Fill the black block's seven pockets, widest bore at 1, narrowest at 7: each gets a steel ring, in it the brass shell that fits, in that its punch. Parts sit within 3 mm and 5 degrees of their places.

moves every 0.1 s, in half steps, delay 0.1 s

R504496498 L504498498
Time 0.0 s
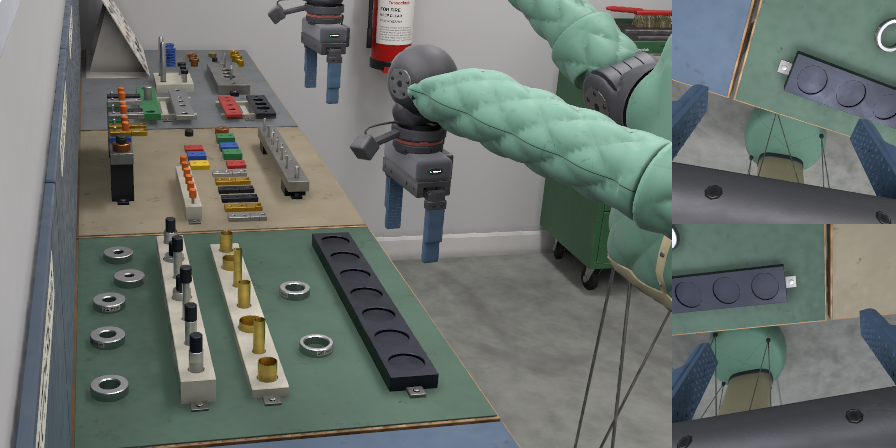C521 R501609697500600500467500594110e576532798 L532623557500600500467500594110e623584472

B500496495
B500485482
B499471465
R498502514 B498460452
B498455447
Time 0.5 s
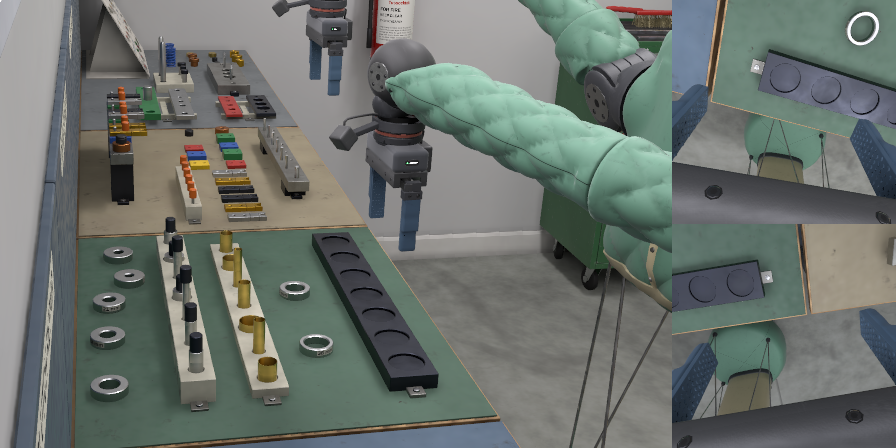C521 R503608715500600501474499596110e582532809 L523623573500600501474499596110e612584480

B498457449
L504498492 B499464457
B500479474
hold
hold
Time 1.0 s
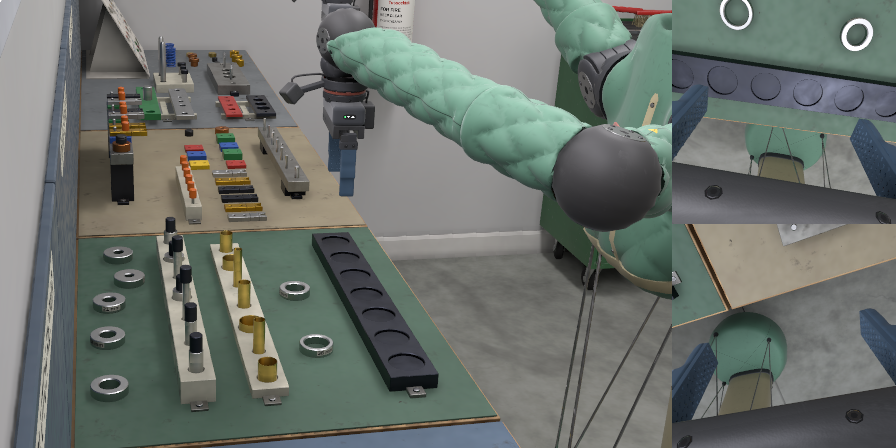C521 R509609758500600499487501599110e602531840 L509623615500600499487501599110e582584510

hold
hold
hold
hold
hold
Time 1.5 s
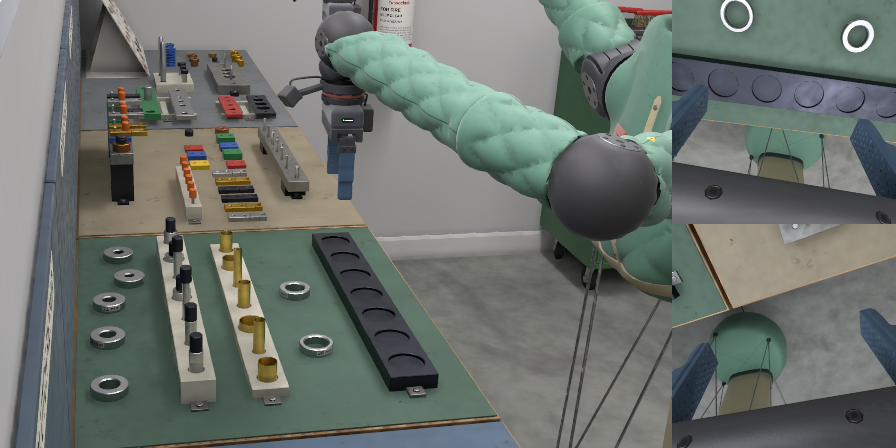C521 R508609758500600500488500599110e603533841 L509623615500600500488500599110e580584512

hold
hold
hold
L500510492500500500460
L498528486500500500460
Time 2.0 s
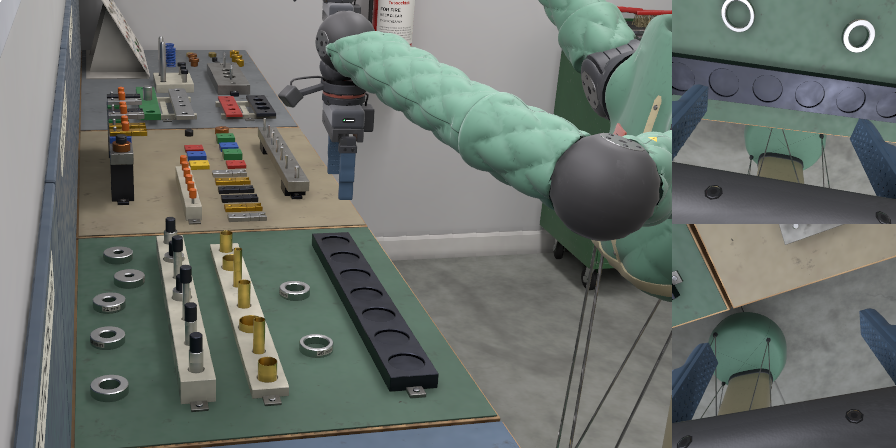C521 R508609757500600500487500599110e603532840 L509624613500600500487500599110e581584511

L495554470500498500460
L491574458500496500461
L490592450500494500500e519548479
L490596450500494502500e519546481
L490596452500492502500e517544485
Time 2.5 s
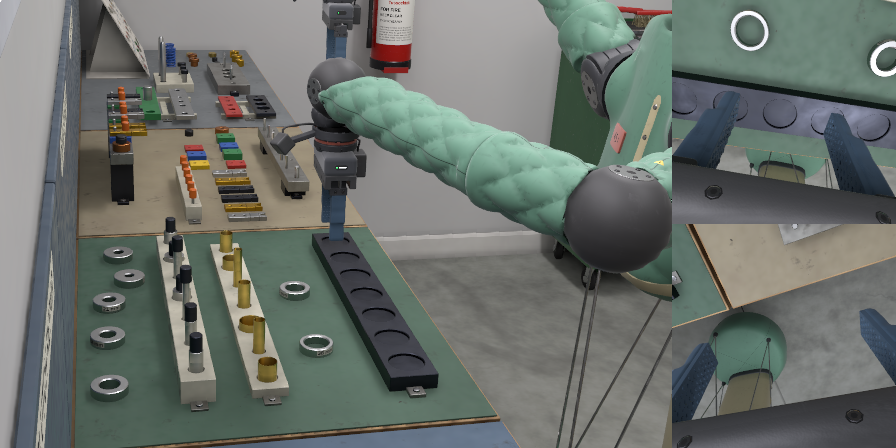C521 R508609757500600500487500599110e603532840 L507641605501600500484500599066e585592507

L489598454500492500500e517544485
L489598454500494500500
L489592458500496502500
L493582468
L497562478
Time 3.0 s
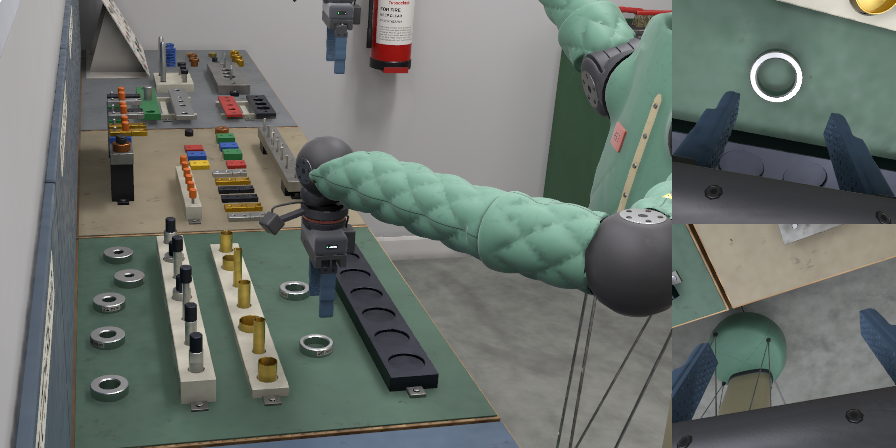C521 R508609757500600500487500599110e602532841 L503667594500600500479500598066e590603503

L498540486
L500522492500498500500
L500508498
L502502500
hold
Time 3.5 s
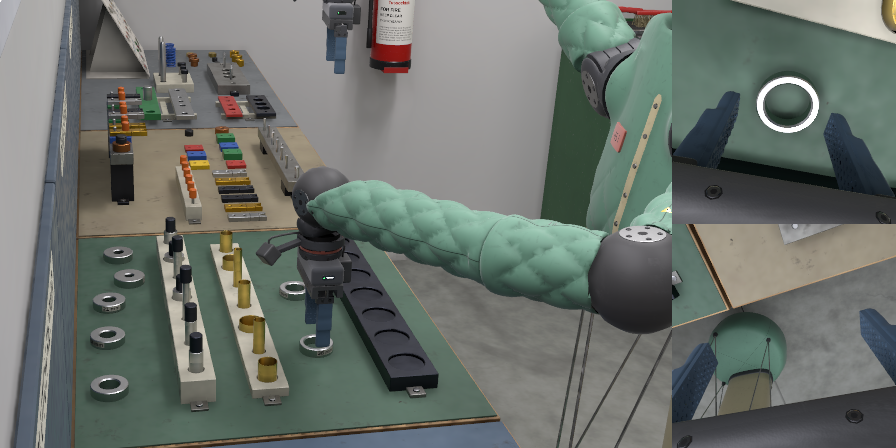C521 R508609757500600500487500599110e602532841 L503675591500600500478500598066e592608502

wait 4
L504496500
L504494500
hold
hold
hold
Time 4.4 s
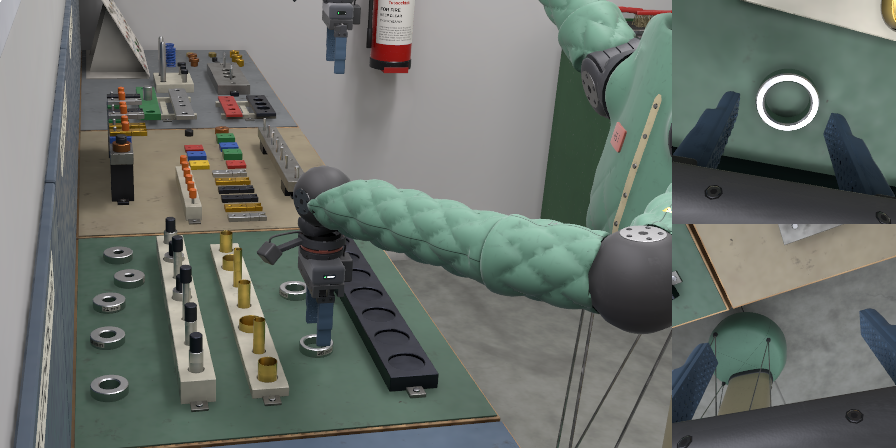C521 R508609757500600500487500599110e602532841 L503675591500600500479500598066e592607502

L500510500
L500520502
L500524502
L502520502e488506508
L502514500
L502504500
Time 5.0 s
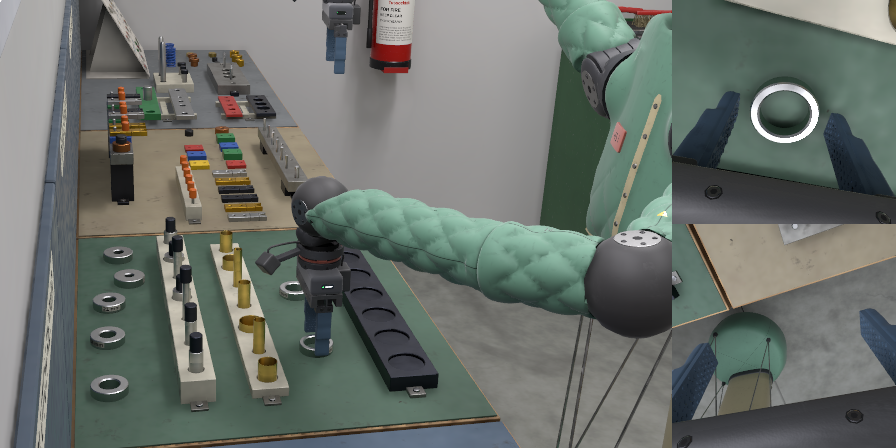C521 R508609757500600500487500599110e603532840 L503679592500600500478500598066e591609502

hold
hold
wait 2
L502498500500500500477
hold
hold
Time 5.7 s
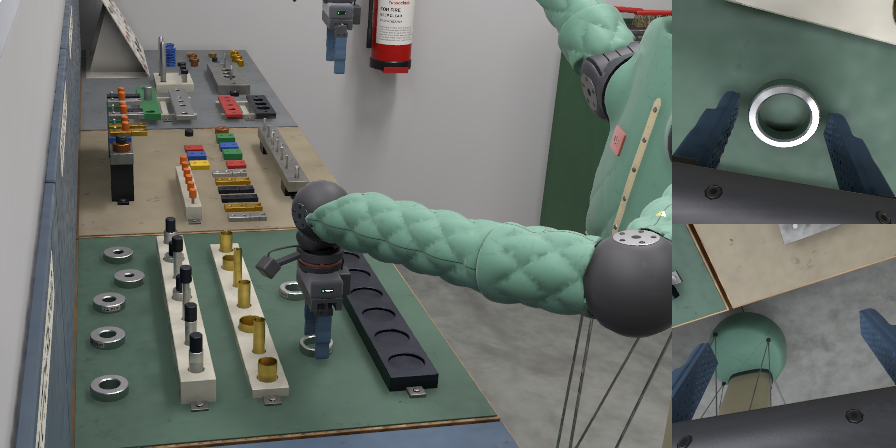C521 R508609757500600500487500599110e603533840 L503680592500600500478500598065e591609503

hold
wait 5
L504496498
L508490496
L514480492
L529468483
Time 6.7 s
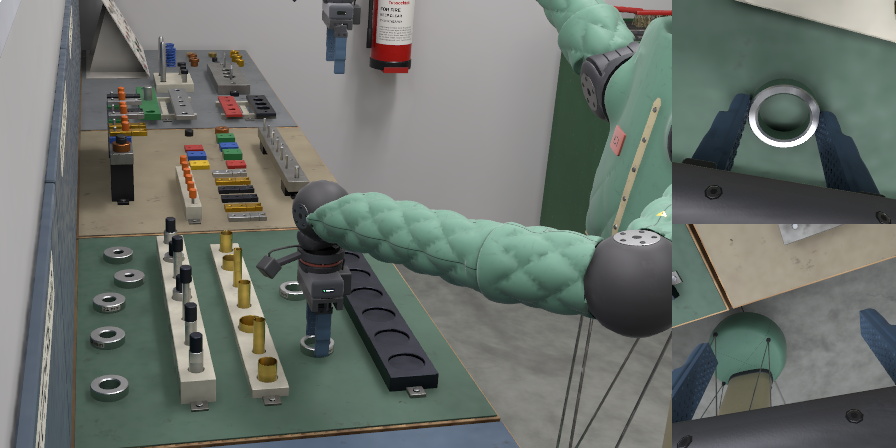C521 R508609757500600500487500599110e603533840 L503679592500600500479500598052e592608502

L551456472
L573454462
L586460455
L590474451
L590486451e583494461
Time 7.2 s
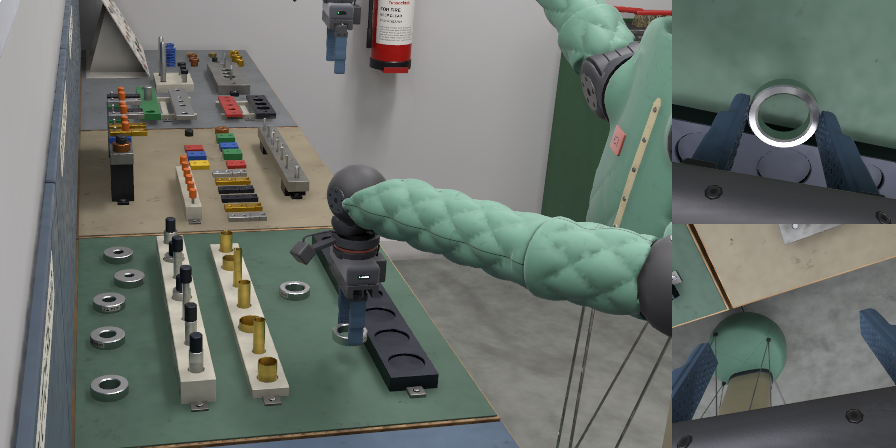C521 R509609757500600500487500599110e603533840 L519670583499600500479500598052e610606492

L582496455
L559506468
L539512479
L520512491
L510508496
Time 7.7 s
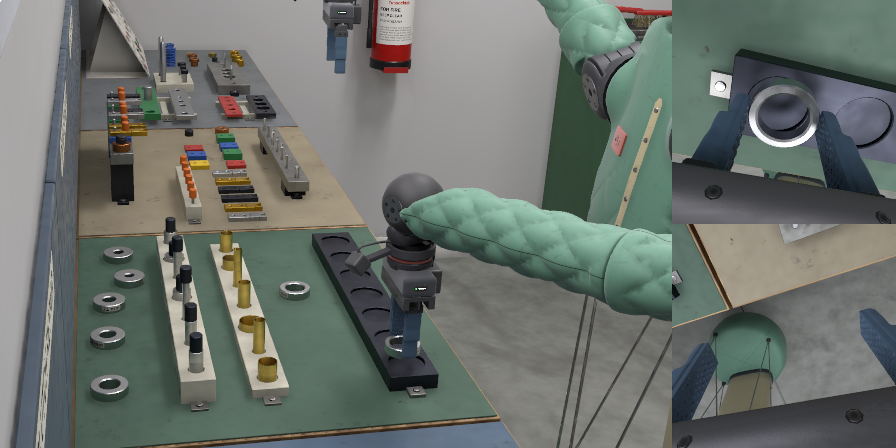C521 R508609757500600500487500599110e603533840 L535671574500600500479500598052e625606486

hold
hold
L502496500
hold
hold
L502504502
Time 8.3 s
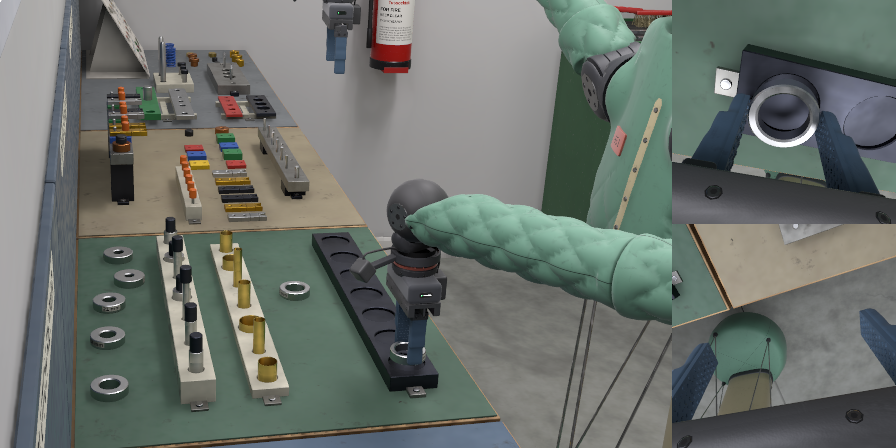C521 R508609757500600500487500599110e603533840 L536672574500600500478500598052e626606486

L502510504
L502512502
L502510500
L502506500
hold
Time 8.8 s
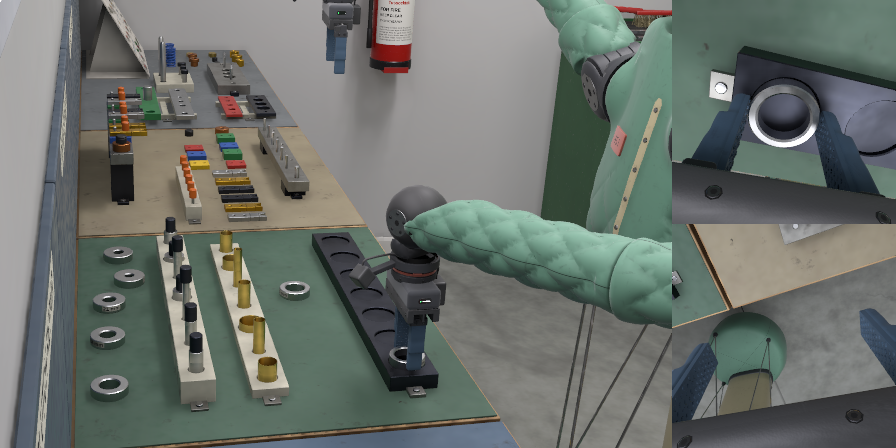C521 R508609757500600500487500599110e603533840 L535675574500600500479500598052e625607486

L502500500
hold
hold
L502498500500502500514
hold
hold
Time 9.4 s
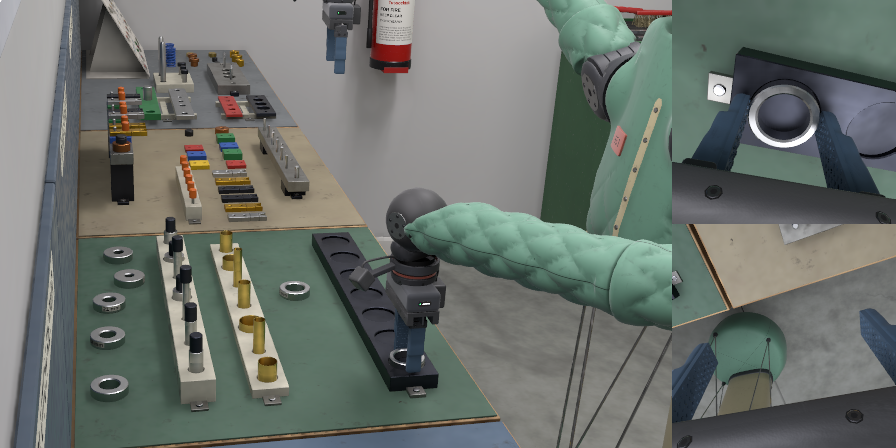C521 R508609757500600500487500599110e603533840 L536676574500600500479500598052e625607486

hold
hold
hold
L500482504
L496466512
L481458533
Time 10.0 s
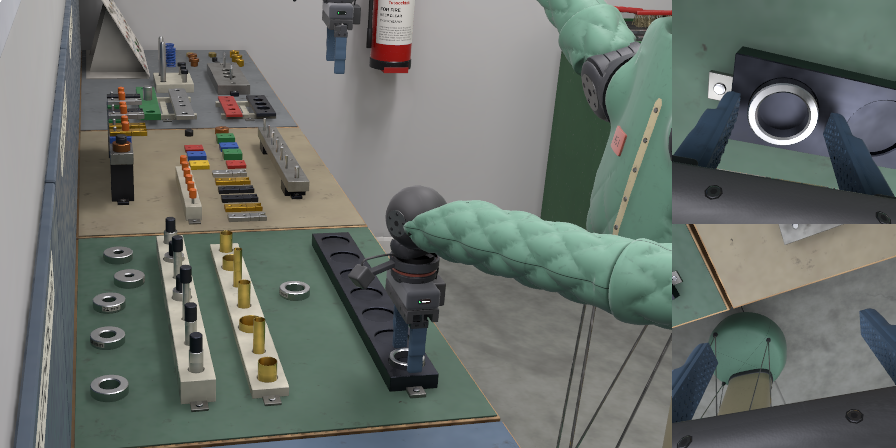C521 R508609757500600500487500599110e603533840 L535673575500600500479500598066e624607486

L466458557e423486526
L451468578e401488539
L443480590e388494548
L443492594e386500556
L443494594e390500560
